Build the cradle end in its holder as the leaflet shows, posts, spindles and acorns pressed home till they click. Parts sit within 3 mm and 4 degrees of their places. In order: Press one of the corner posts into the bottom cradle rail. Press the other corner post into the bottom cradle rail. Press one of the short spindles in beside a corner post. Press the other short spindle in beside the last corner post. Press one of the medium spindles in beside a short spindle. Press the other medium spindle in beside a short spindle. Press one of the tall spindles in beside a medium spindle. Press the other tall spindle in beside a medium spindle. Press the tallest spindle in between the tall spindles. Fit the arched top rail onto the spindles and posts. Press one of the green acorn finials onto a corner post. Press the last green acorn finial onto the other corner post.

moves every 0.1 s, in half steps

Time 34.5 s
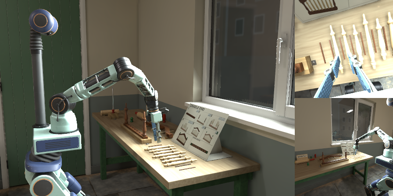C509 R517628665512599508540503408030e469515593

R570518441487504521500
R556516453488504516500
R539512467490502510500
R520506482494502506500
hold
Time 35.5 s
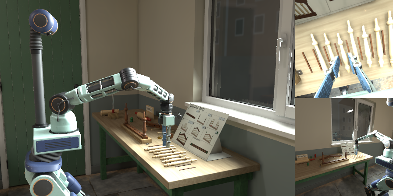C509 R528633656500600500538500408030e475528595

R501532502
R503528501
R500524500
R499522498
R500522500
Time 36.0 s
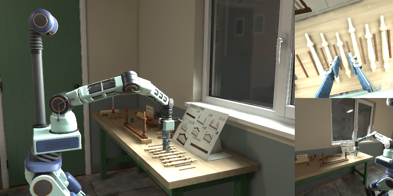C509 R528640656500600500538500407030e476532596

R500520500
hold
R500502500
R500500500
R500500500500500500470
hold
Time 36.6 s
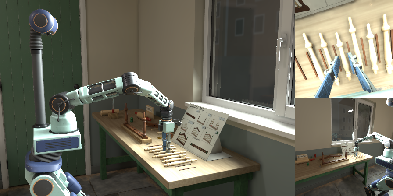C509 R528642656500600500538500407028e477534596

R500500500
hold
hold
hold
hold
hold
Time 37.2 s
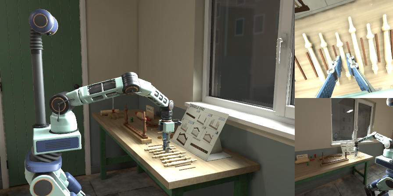C509 R528642656500600500538500407017e477534596

R500480500503500496500
R497458499506500490500
R490432503508500482500
R480422513510500476500
R460430531511500471500e452406483
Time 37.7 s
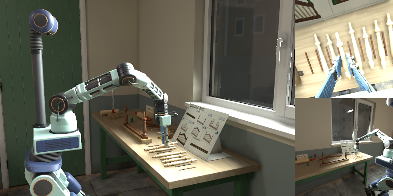C509 R526629657514599506538500407017e471519590

R444450543512500468500
R436462549514500467500
R432462551515500469500
R430464550513500470500e436426554
R430464550512500468500e448448547
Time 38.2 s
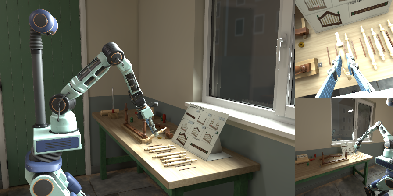C509 R509617670543588518538500408017e454495599

R433466548512502468500e467472536
R434464550514502467500e483488532
R434462555516500466500
R435460556516500466500
R435462556516500466500
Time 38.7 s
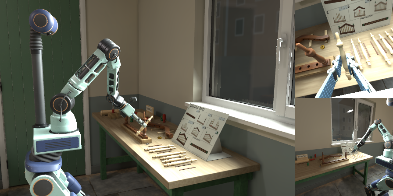C509 R490607685568567528538500408017e449491610

R435466561516500466500
R440470574514498467500
R449478585513496470500
R461488595513492474500
R469496602512490480500
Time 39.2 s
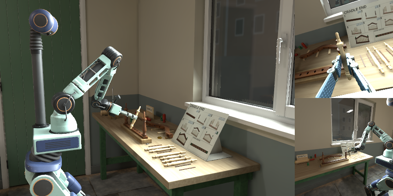C509 R475599706583541538541501409017e449502635

R476502605511488483500
R478504606511488483500
R480504605509488484500
R480504605510488485500
R480504605510486485500
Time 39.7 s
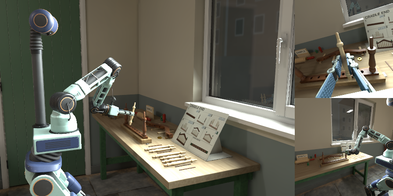C509 R469600735584524549550502414017e446517655

R481504606509486484500
R481504606509486484500
R480504605508486486500
R481506602508488486500
R482510599507488487500
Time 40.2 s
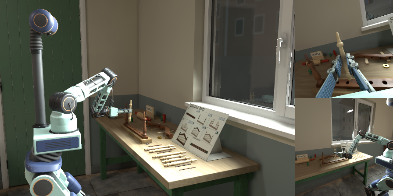C509 R464601764580507560560501420017e438532670

R484520596506490490500
R484530591504492495500
R484538582501496497500
R488542573
R491538558500498500500
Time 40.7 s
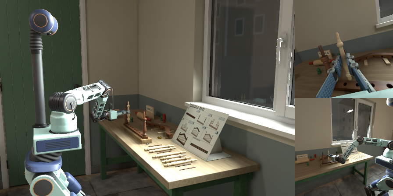C509 R459609787578500563563500422017e426552681

R494528540
R498514522
hold
hold
hold
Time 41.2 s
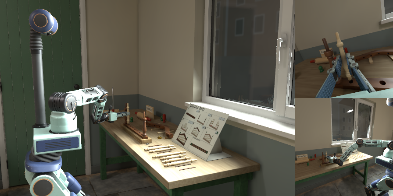C509 R458613793577500564564500423017e423558682

hold
hold
R501508502501500497500
R501514502
R501514502
